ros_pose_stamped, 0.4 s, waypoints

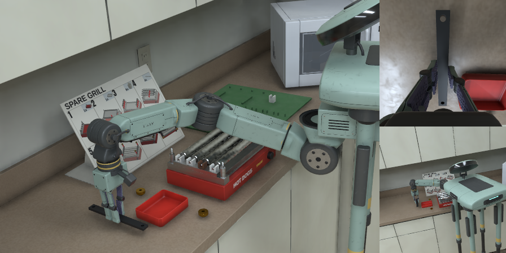R 738 341 42, 0 0 -100, -26 -96 0, 21. Base. Camera 32 1466 894, 35 -84 -42, -93 -35 -7
pose: {position: {x: 0.7384, y: 0.3413, z: 0.0416}, orientation: {x: 0.991, y: -0.133, z: -0.001, w: 0.001}}
gripper: {position: 0.0209}
base: {forward: 0.0000, left: 0.0000, turn_left: 0.000}

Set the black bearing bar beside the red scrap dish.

pose: {position: {x: 0.7389, y: 0.3408, z: 0.0206}, orientation: {x: 0.991, y: -0.133, z: 0.000, w: -0.001}}
gripper: {position: 0.0000}
